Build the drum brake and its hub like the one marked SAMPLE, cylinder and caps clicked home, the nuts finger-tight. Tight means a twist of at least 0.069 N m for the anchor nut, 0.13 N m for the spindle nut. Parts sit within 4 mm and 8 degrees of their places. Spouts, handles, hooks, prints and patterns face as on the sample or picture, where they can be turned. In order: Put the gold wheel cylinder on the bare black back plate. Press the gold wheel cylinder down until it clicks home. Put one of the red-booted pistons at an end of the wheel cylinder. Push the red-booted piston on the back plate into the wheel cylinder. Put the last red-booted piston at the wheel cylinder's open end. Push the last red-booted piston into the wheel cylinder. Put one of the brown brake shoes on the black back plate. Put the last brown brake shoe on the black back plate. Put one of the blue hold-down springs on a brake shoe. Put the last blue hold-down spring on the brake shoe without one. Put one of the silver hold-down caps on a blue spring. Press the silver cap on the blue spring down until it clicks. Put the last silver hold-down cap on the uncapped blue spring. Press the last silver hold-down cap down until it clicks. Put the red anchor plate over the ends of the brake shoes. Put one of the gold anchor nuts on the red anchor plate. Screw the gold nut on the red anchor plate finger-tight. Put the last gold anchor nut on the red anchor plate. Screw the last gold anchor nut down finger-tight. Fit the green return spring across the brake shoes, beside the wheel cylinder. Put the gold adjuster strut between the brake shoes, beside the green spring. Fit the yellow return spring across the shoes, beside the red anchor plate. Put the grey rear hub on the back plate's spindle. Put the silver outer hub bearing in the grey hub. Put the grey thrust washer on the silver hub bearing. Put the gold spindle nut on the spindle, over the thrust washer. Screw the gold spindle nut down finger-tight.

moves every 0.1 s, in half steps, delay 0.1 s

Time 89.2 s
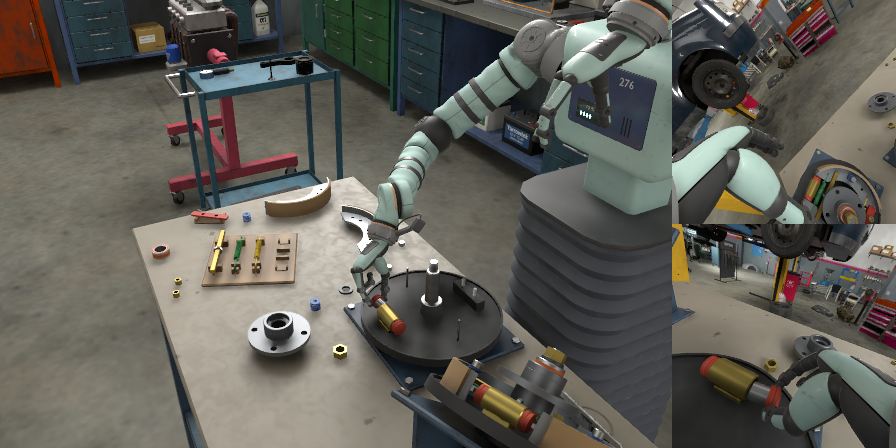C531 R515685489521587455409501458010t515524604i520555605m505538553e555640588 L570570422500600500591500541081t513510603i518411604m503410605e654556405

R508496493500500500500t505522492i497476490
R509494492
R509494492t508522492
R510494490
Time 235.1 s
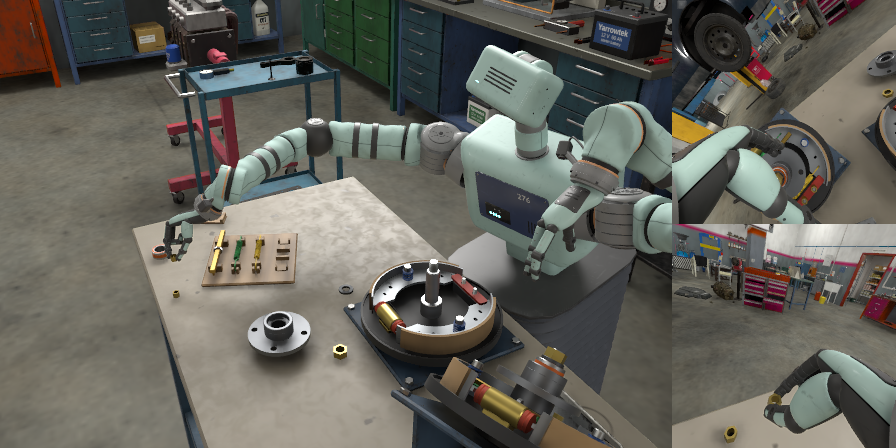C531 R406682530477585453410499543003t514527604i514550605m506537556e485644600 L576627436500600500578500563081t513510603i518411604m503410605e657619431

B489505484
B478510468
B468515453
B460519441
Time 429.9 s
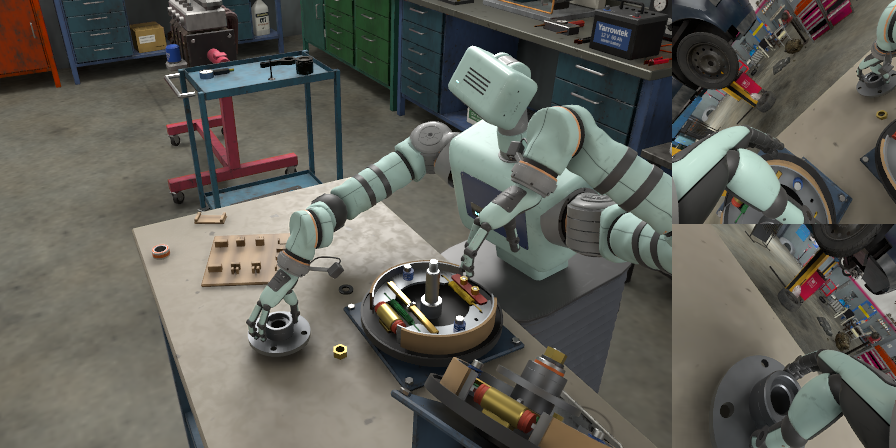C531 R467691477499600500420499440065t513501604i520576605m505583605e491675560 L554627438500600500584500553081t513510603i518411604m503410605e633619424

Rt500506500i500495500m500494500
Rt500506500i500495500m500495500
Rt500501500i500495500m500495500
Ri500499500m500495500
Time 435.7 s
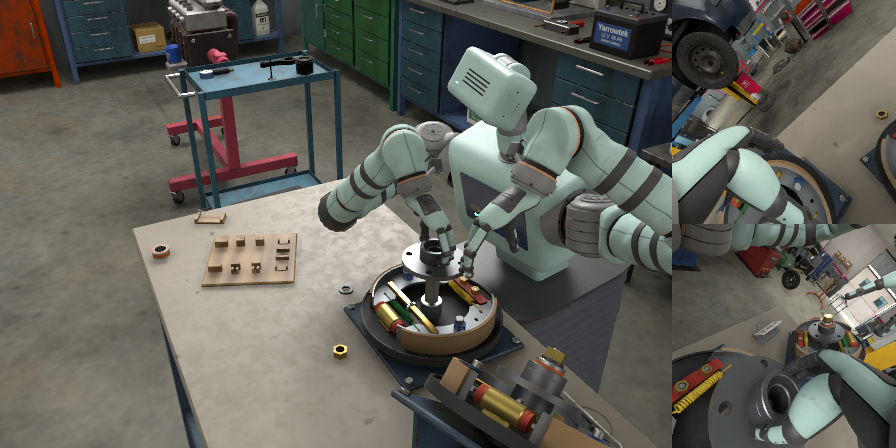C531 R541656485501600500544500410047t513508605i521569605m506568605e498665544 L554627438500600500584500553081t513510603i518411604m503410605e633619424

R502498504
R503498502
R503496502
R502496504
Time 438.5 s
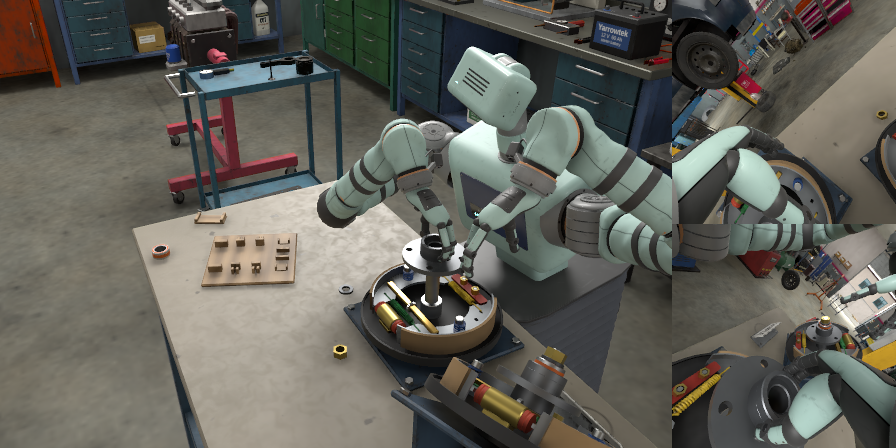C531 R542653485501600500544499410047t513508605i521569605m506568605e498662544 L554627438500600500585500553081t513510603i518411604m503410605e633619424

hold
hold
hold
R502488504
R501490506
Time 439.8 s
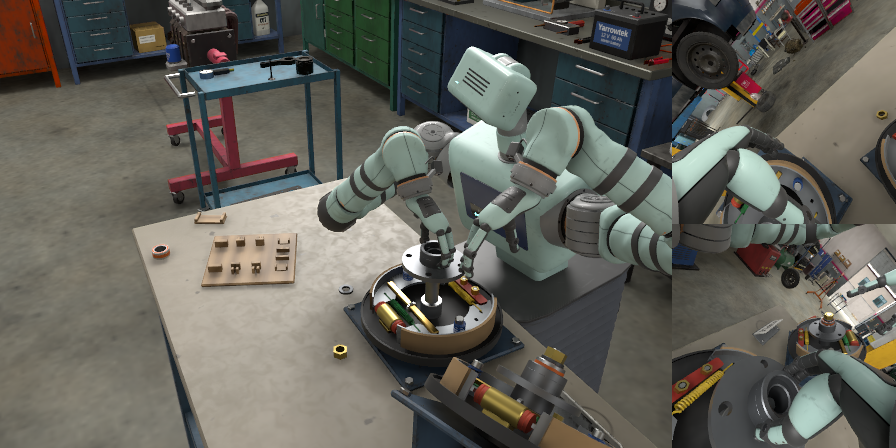C531 R541657485501600500543500410047t513508605i521569605m506568605e498665545 L554627438500600500584500553081t513510603i518411604m503410605e633619424

R502498504
R502498504
R502498504
R502498504
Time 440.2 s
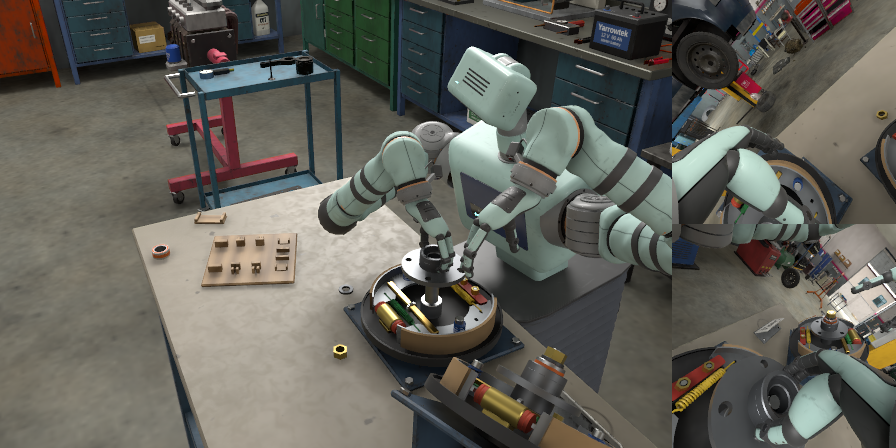C531 R541660485501600500543500410047t513508605i521569605m506568605e498667545 L554627438500600500584500553081t513510603i518411604m503410605e633619424

R502498504
R504498505
R504498505
R502498504
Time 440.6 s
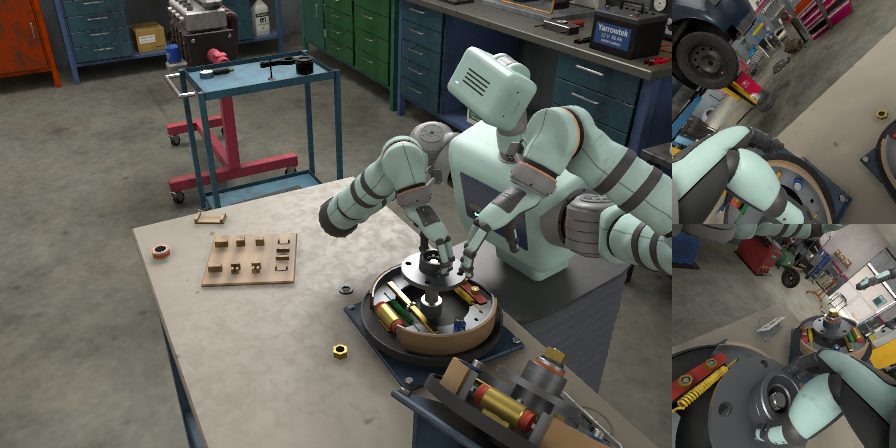C531 R541662485501600500543500410047t513508605i521569605m506568605e498669546 L554627438500600500584500553081t513510603i518411604m503410605e633619424

R502484504
hold
hold
hold
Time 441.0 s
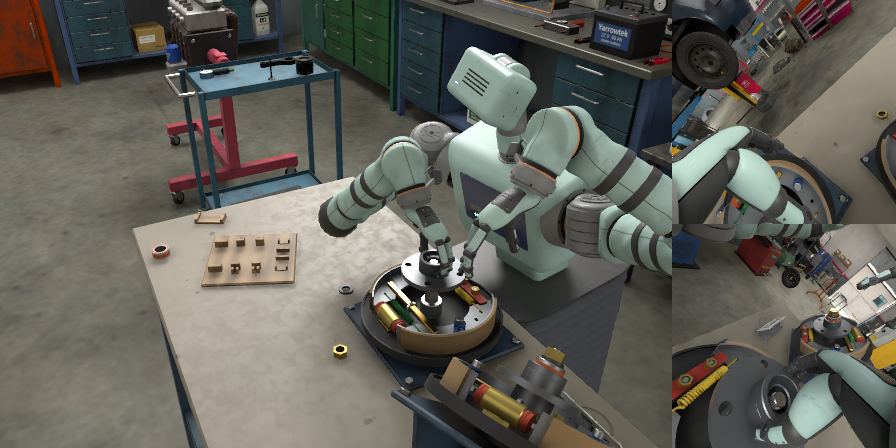C531 R541662485501600500543500410047t513508605i521569605m506568605e498669546 L554627438500600500584500553081t513510603i518411604m503410605e633619424

hold
hold
R504468505
R504450505
R504444505
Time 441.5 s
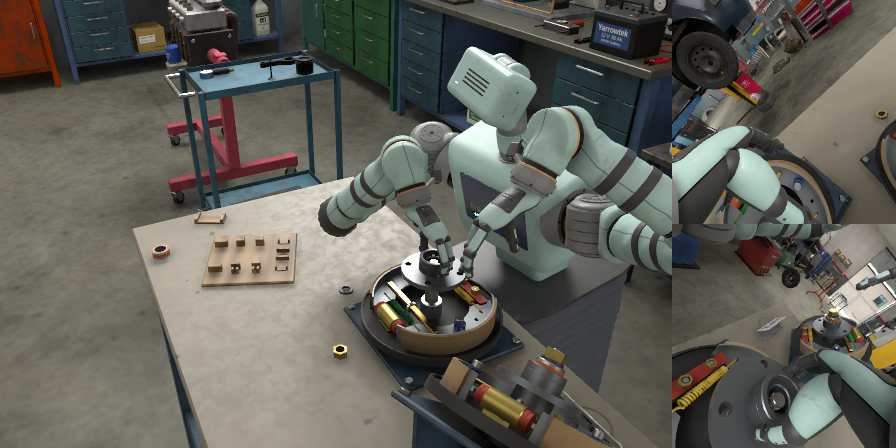C531 R541661485501600500543500410047t513508605i521569605m506568605e498668546 L554627438500600500584500553081t513510603i518411604m503410605e633619424

R502450504
R502466504e502490494
Re504504495
R500486503
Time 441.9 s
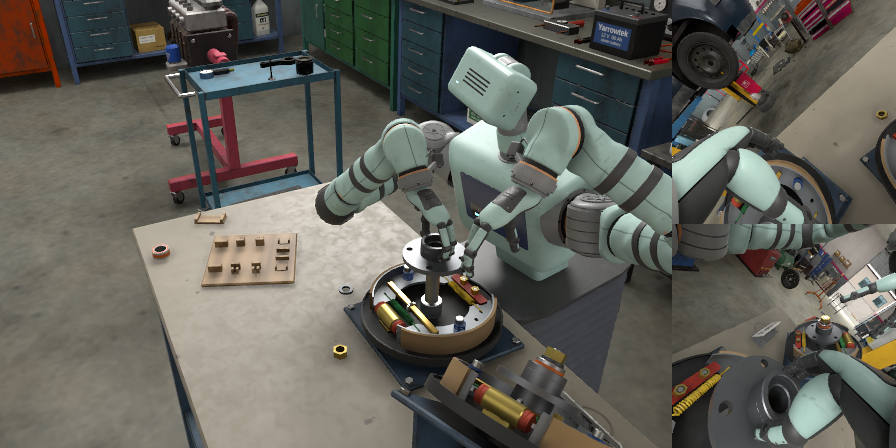C531 R542653486501600500543500410047t513508605i521569605m506568605e497661545 L554627438500600500584500554081t513510603i518411604m503410605e633619424

hold
hold
R499486504
R498486503500498500500
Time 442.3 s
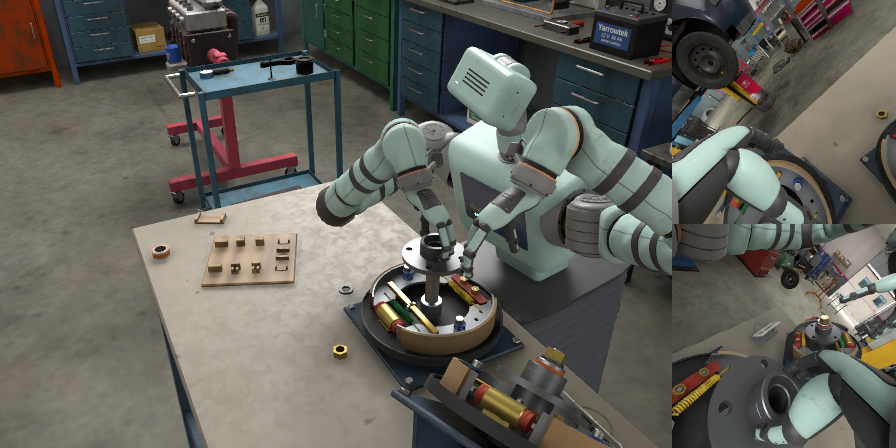C531 R541653485501600500543500410047t513508605i521569605m506568605e497661544 L554627438500600500585500553081t513510603i518411604m503410605e633619424

R500492503
R502496504
R502498504
R502498504
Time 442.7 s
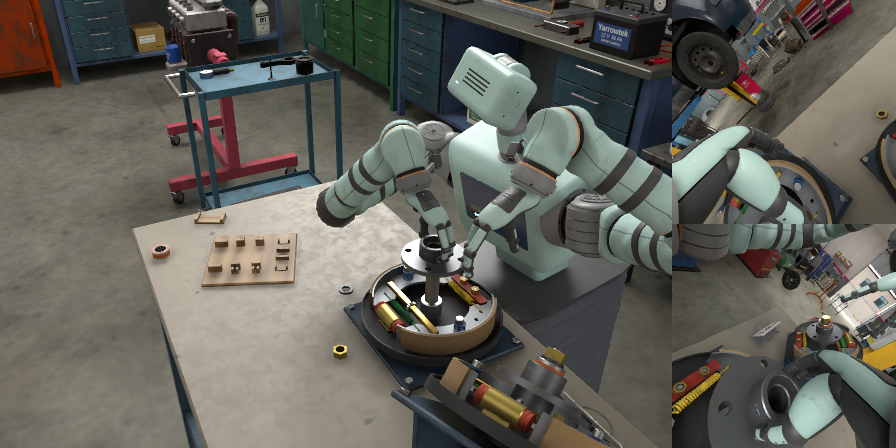C531 R541654485501600500544500410047t513508605i521569605m506568605e497662545 L554627438500600500584500553081t513510603i518411604m503410605e633619424

R502498504
R502496504
R502496504
R502498504
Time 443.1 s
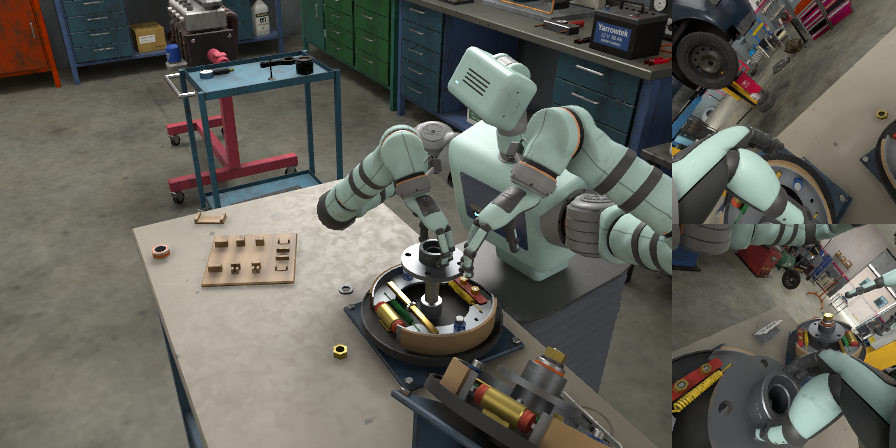C531 R541656485501600500544500410047t513508605i521569605m506568605e497664545 L554627438500600500584500553081t513510603i518411604m503410605e633619424

R502498504
R502498504
R502498504
R502498504
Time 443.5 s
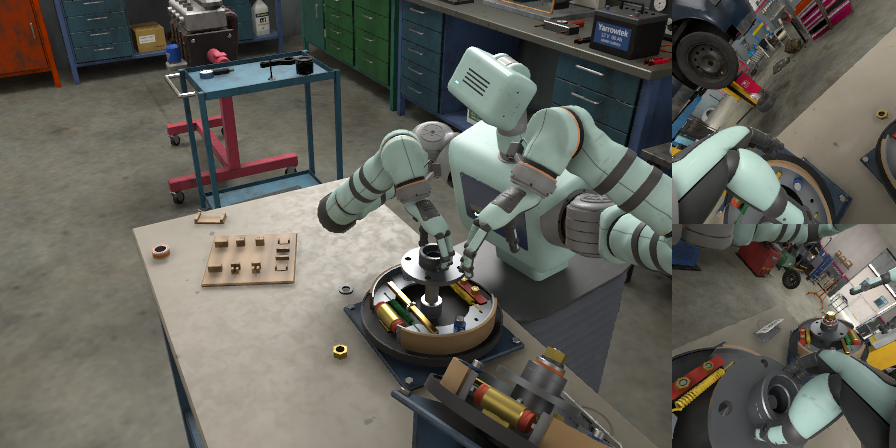C531 R541659485501600500544500410047t513508605i521569605m506568605e498666545 L554627438500600500584500553081t513510603i518411604m503410605e633619424

R502498504
R502498504
R502498504
R502498504
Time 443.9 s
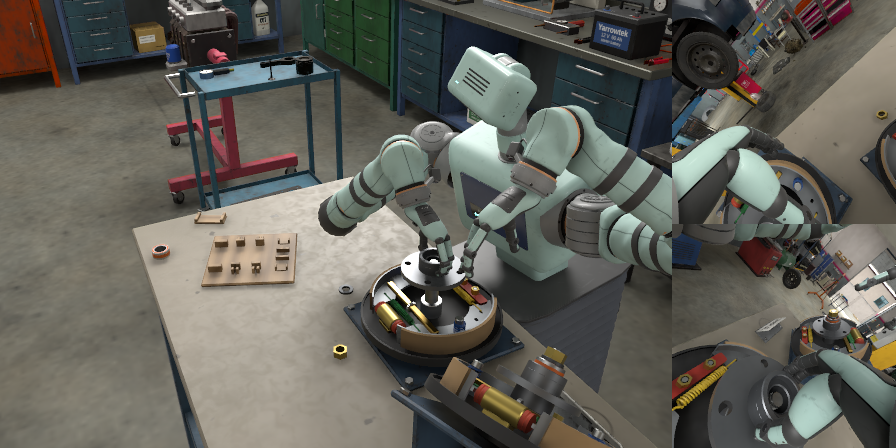C531 R541661485501600500544500410047t513508605i521569605m506568605e498669546 L554627438500600500584500553081t513510603i518411604m503410605e633619424

R502498504
R502498504
R502498504
R502496504
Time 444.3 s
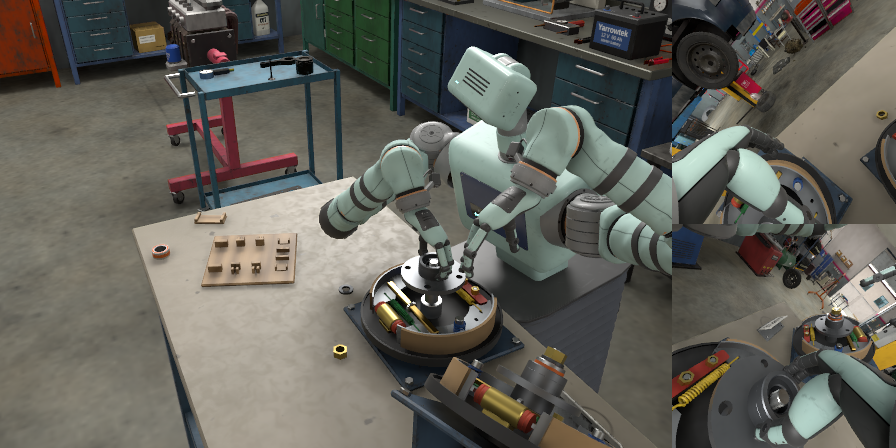C531 R541664485501600500544500410047t513508605i521569605m506568605e498671547 L554627438500600500584500553081t513510603i518411604m503410605e633619424

R502496504
R502498504e508520499
R502498504e508520499
R502496504e502512504
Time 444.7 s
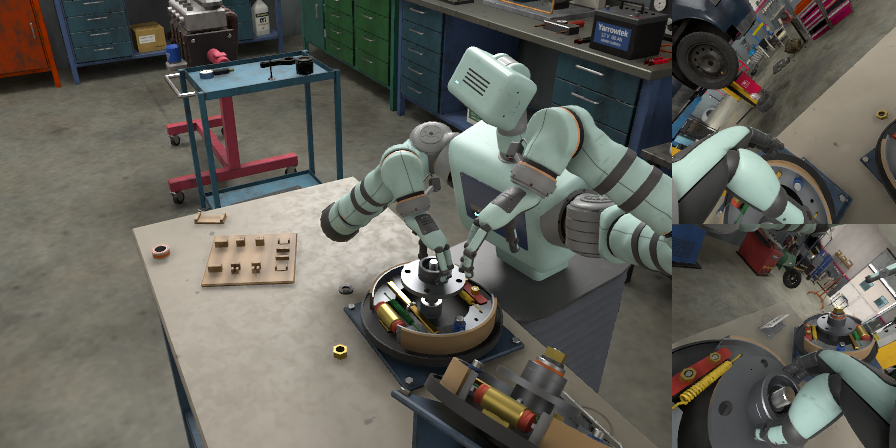C531 R541666485501600500544500410047t513508605i521569605m506568605e499674547 L554627438500600500584500553081t513510603i518411604m503410605e633619424

R502496504e499508504
R502498504t503543486m499480494e499510504
R502498504e500510503
R502496504e500508503
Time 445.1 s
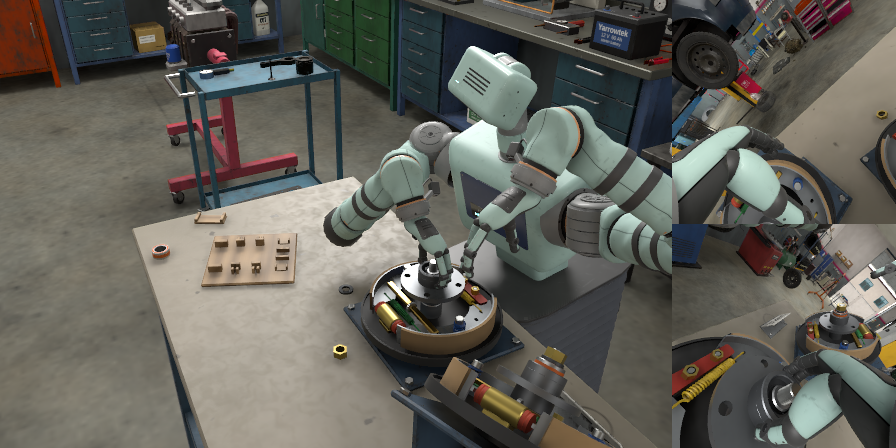C531 R541669485501600500544500410047t513508605i521569605m505568605e500677547 L554627438500600500584500553081t513510603i518411604m503410605e633619424

R502496504e499508504
R503498502e499508504
R502498501e500508503
R500496503e500508503
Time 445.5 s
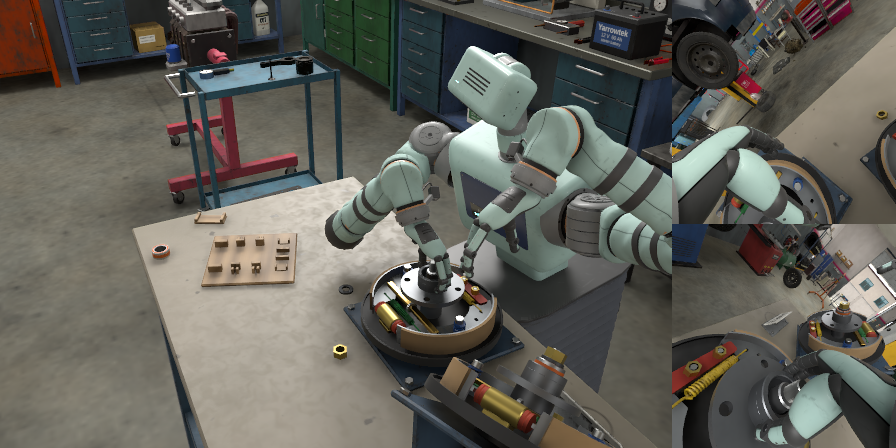C531 R541671485501600500544500410047t512508605i520569605m505568605e501679548 L554627438500600500584500553081t513510603i518411604m503410605e633619424

Re499506504
R502486504
hold
hold
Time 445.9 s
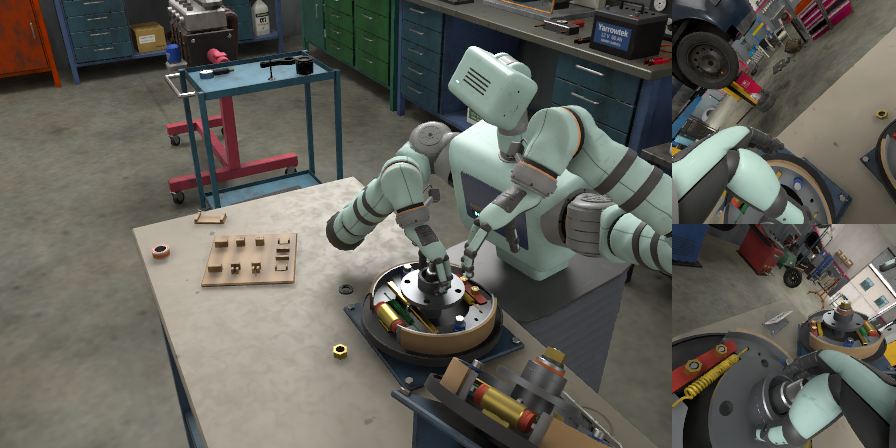C531 R541672485501600500544500410047t512508605i520569605m505568605e501679548 L554627438500600500584500554081t513510603i518411604m503410605e633619424

hold
hold
hold
R500498503t501527495i499486498m500487497
Rt500505500i500498500m500498500
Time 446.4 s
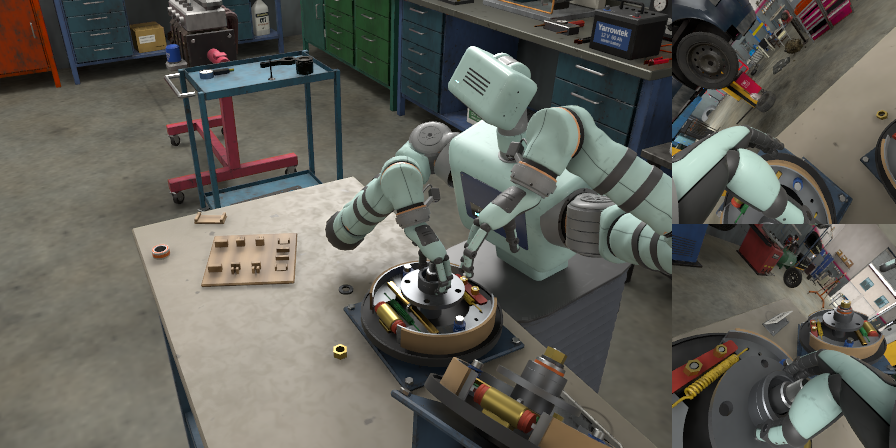C531 R541672485501600500544500410047t512508605i520569605m505568605e501679548 L554627438500600500584500553081t513510603i518411604m503410605e633619424

Rt500499500i500501500m500501500
Rt500499500i500501500m500501500
Rt500499500i500502500m500501500
Rt500499500i500502500m500502500
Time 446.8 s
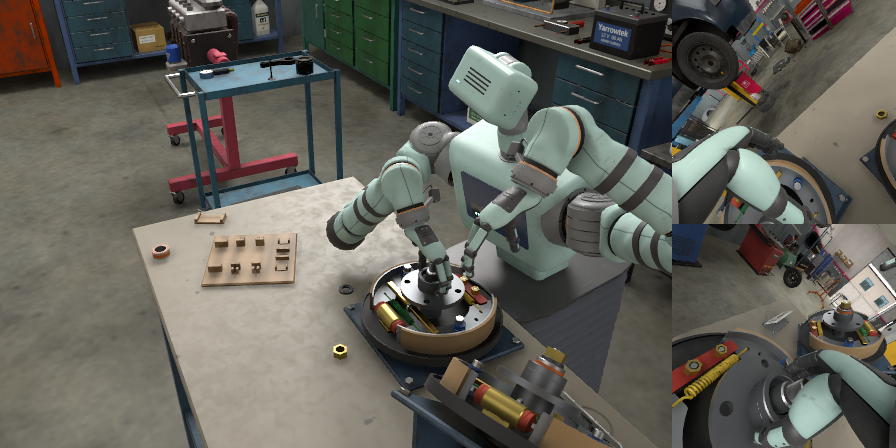C531 R541672485501600500544500410052t512505605i521571605m505570605e502680548 L554627438500600500584500554081t513510603i518411604m503410605e633619424

Rt500493499i500507500m500507500
R502496504t500491499i500511500m500512500
Rt500494500i499507500m501508500
Rt500499501i499502500m501502500
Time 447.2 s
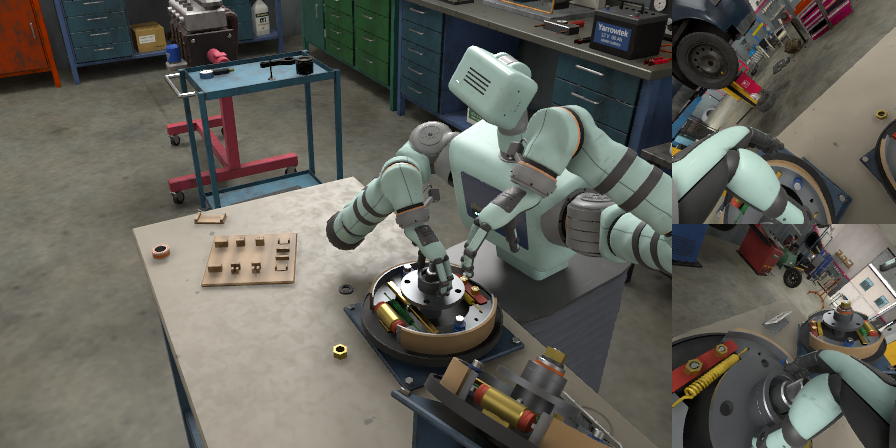C531 R541672485501600500544500410065t512500604i521578606m505577606e501680548 L554627438500600500585500553081t513510603i518411604m503410605e633619424

R500490503i500498500
R500472503t501502500i500498500
R500460503
R500458503
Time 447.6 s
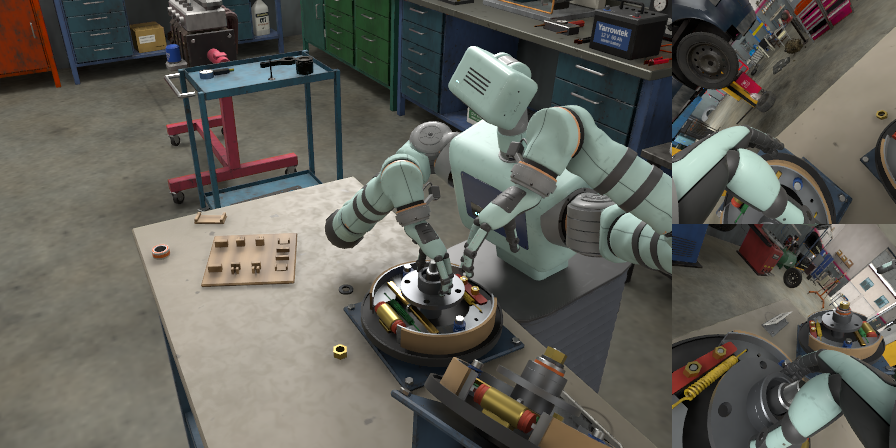C531 R541670485501600500544500410068t512499605i520579606m506579606e500677547 L554627438500600500584500553081t513510603i518411604m503410605e633619424

R500466503
R502480504
hold
hold
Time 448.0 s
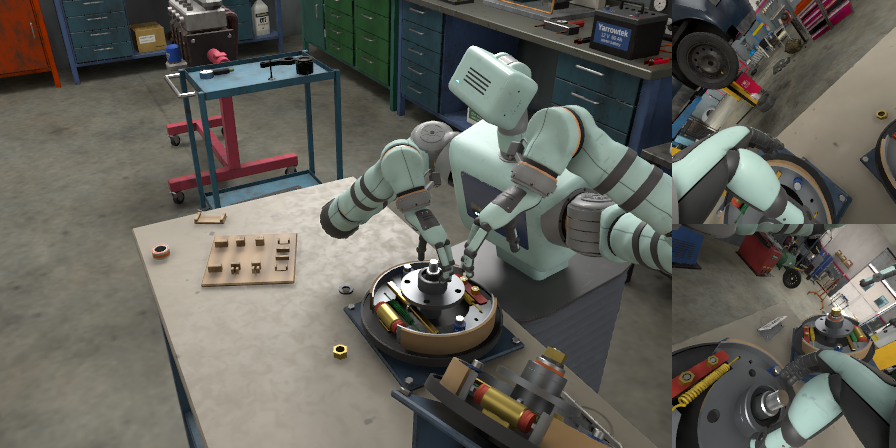C531 R541663485501600500544500410067t513500604i520579606m506579606e498671546 L554627438500600500584500553081t513510603i518411604m503410605e633619424

hold
hold
R500498503
R499498502
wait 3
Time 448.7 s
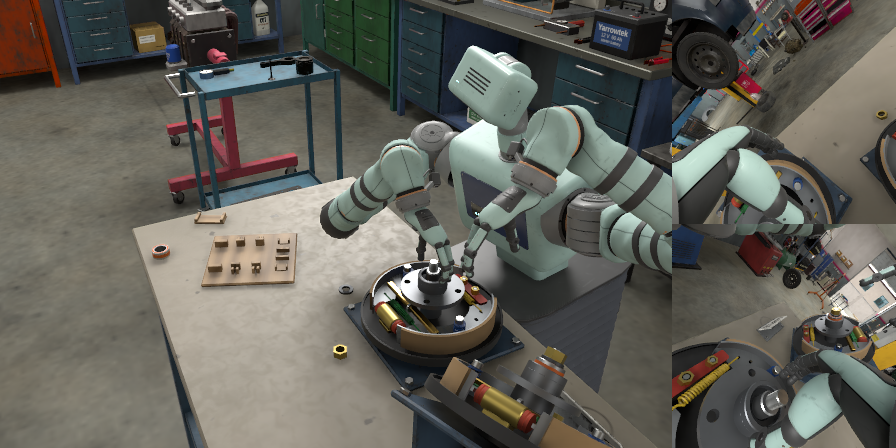C531 R541663485501600500544500410067t513500604i520579606m506579606e498671546 L554627438500600500584500553081t513510603i518411604m503410605e633619424

Ri499501500m500497499
Rt500497500i498504500m499481494
Rt500493500i495508499m498466481
Rt500491499i494508498m499464465
Rm501478468
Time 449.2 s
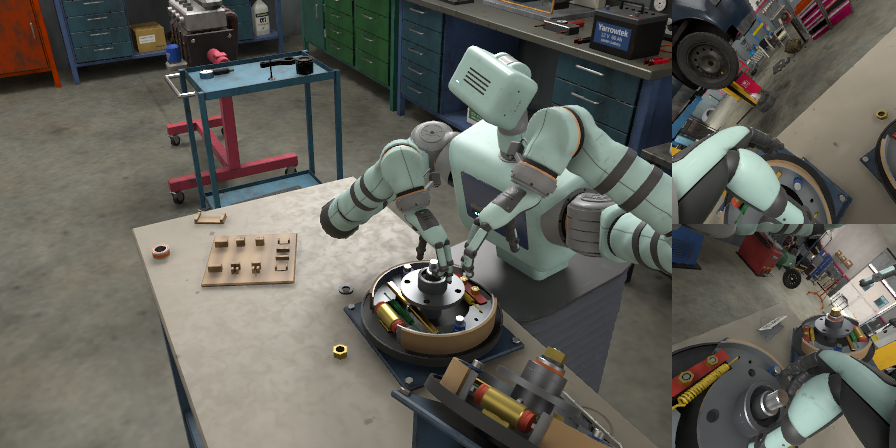C531 R541663485501600500544500410061t513494604i517585605m504551593e498671546 L554627438500600500584500553081t513510603i518411604m503410605e633619424

Rm501491478
Ri499501500
Rm500499495
Rt500499500
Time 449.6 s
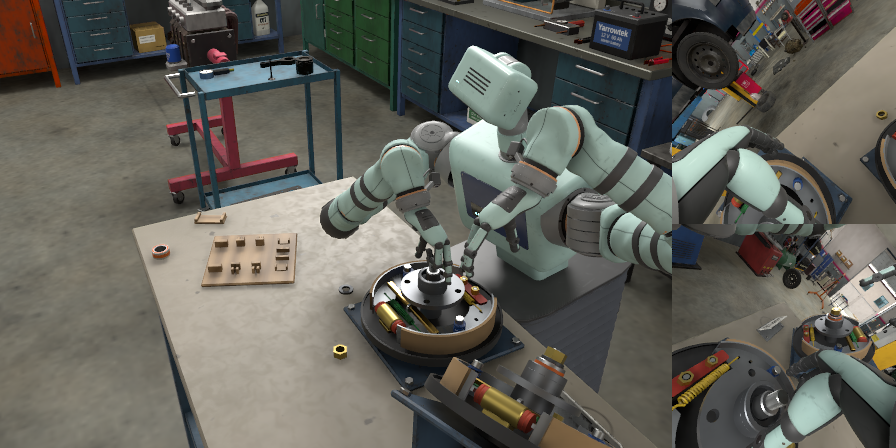C531 R541663485501600500544500410060t513490603i513589604m505536564e498671546 L554627438500600500584500553081t513510603i518411604m503410605e633619424

Rt500501500i500498500
R492488507498504499500t500506501i500493501
R480476513500510497500t500512501i500489501e488490509
R460474523502520497500t500512501e476484525
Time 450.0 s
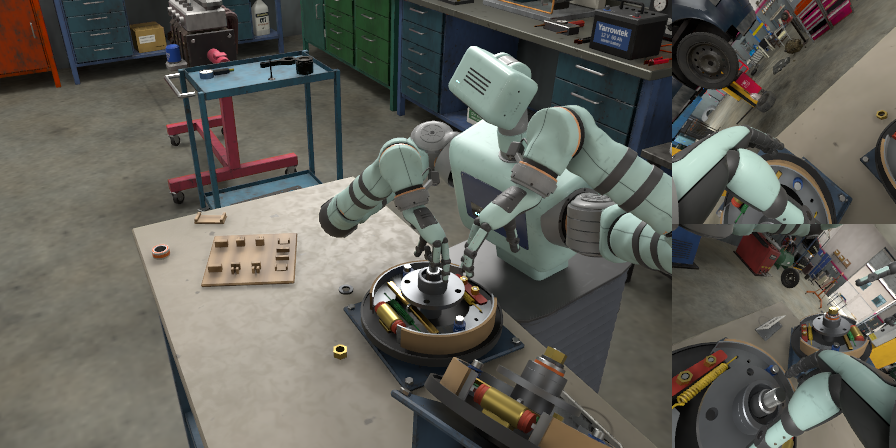C531 R540662486501600500542499409055t513493604i513584605m505536562e498670547 L554627438500600500584500553081t513510603i518411604m503410605e633619424

R440476533502528497500i500493500e465482544
R429482539502532494500t500499500i500496501e463488557
R425488541500536493500t500508500i500484500m500500498e465494561
R423492540502536494500t500498499i500498500m501500500e469496564
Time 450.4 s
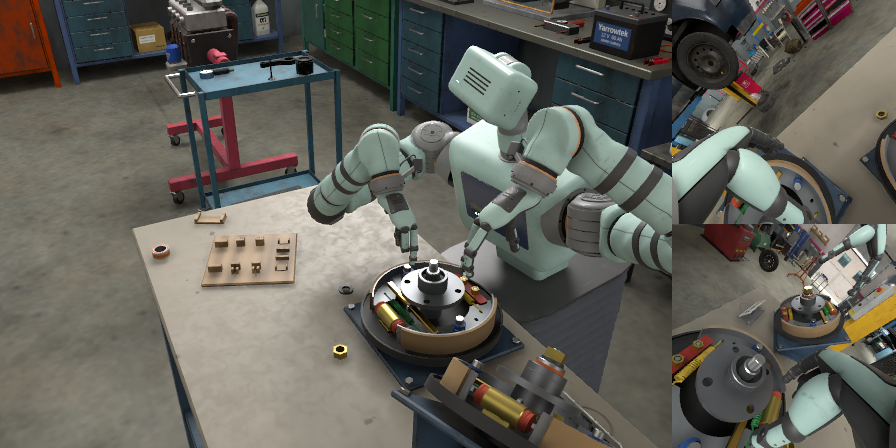C531 R526658492506600500521499402041t513501606i513575606m505536562e491667555 L554627438500600500585500553081t513510603i518411604m503410605e633619424

R423496540502536494500e475498564
R425498541500538493500t500497499m500500501e478504563
R425498541499536494500t500501499e482506561
R422500541499536494500t500501500i500498500e487506560
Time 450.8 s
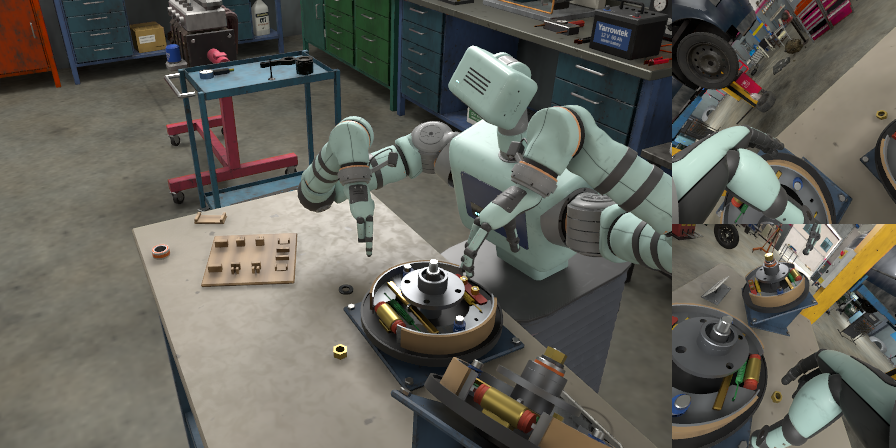C531 R510658501511599498493499400040t513502605i513573605m505536562e485666570 L554627438500600500584500553081t513510603i518411604m503410605e633619424

R423500543499536494500t501516500i501483499m500500498e493508557
R425502541499536494500t500502500i500501500m500501500e493510552
R425504541499538494500m500500501e496508549
R425504541498536493500m500500501e500510547
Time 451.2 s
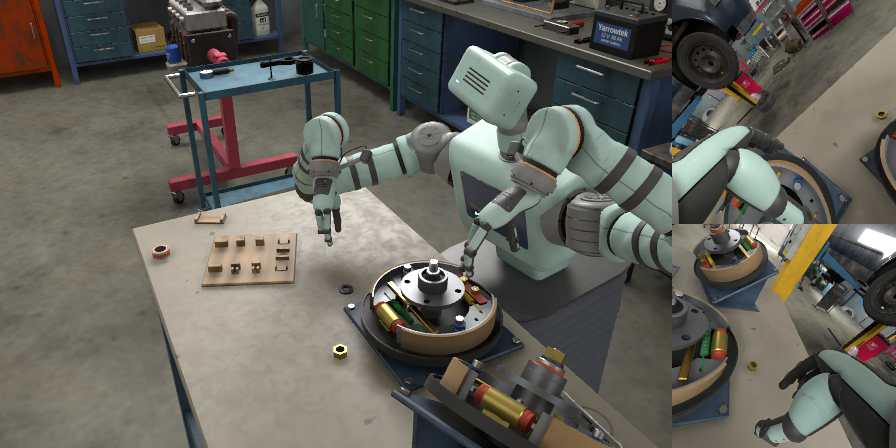C531 R492659509515599494466499406030t513509605i513568605m505537562e483667583 L554627438500600500585500553081t513510603i518411604m503410605e633619424

R425504541496536495500e502510544
R425506541498536496500e504512538
R426506539496536495500t500499500e503512532
R426506539496536495500e506514529
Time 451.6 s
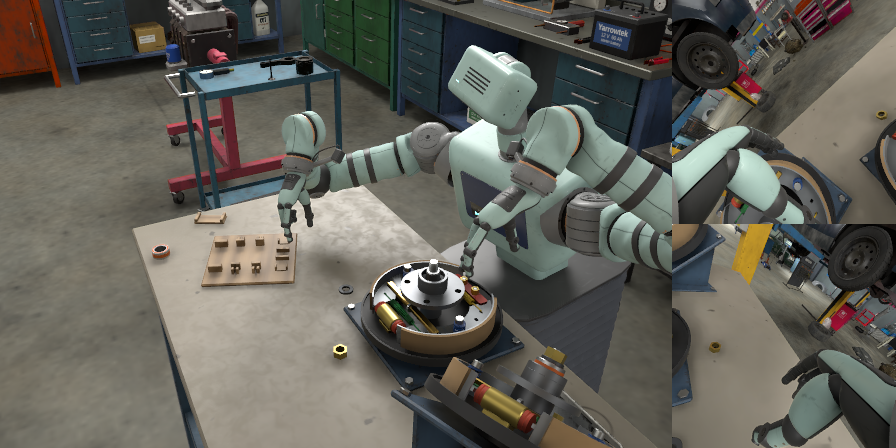C531 R475660517517598487441500419037t513505605i513574605m505536562e483669593 L554627438500600500584500553081t513510603i518411604m503410605e633619424

R425508541495536496500e506514525
R426508542495538496500e506512522
R427510541495538496500e505512516
R426508539494536498500e506512512
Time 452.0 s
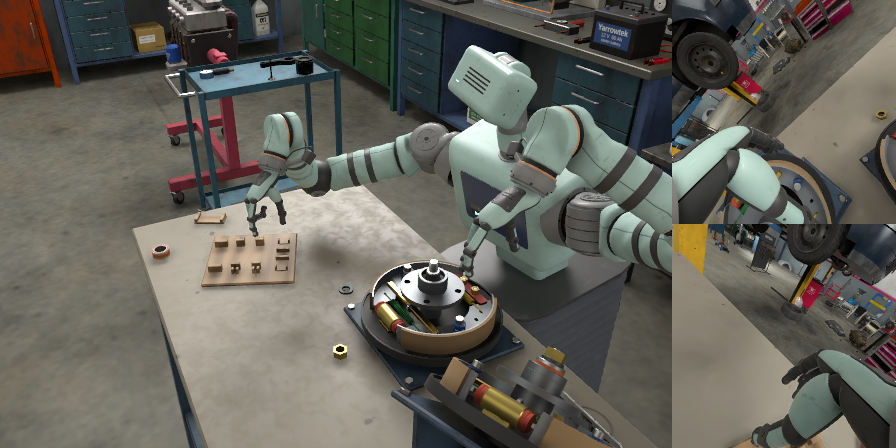C531 R458663526517596479421500439038t513505605i513574605m505536562e484672600 L554627438500600500585500553081t513510603i518411604m503410605e633619424

R426508539496536499500e504512508
R427512541496538499500e504512505
R427512541494538498500e503510502
R427512541494536498500e503508500
